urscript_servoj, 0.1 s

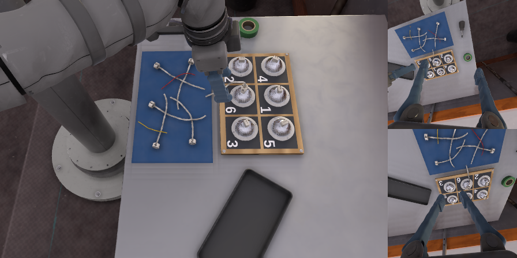R joints 89 -3 -98 75 111 -87 66, 539 160 200, 13 14 -98, -61 79 3, 40. L joints -24 126 22 124 138 -81 78, 404 338 328, 0 0 -100, -20 98 0, 124. Camera 701 -111 688, -27 30 -91, 79 62 -3
servoj([1.5582, -0.0515, -1.7024, 1.3013, 1.9299, -1.5106, 1.1587]) # right
rq_move(172) # right
servoj([-0.4160, 2.1931, 0.3913, 2.1609, 2.4088, -1.4107, 1.3643]) # left
rq_move(0) # left

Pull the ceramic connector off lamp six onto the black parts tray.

servoj([1.4728, -0.1819, -1.7039, 1.1444, 1.8107, -1.4337, 1.0343]) # right
servoj([-0.4152, 2.1906, 0.3911, 2.1608, 2.4090, -1.4105, 1.3629]) # left
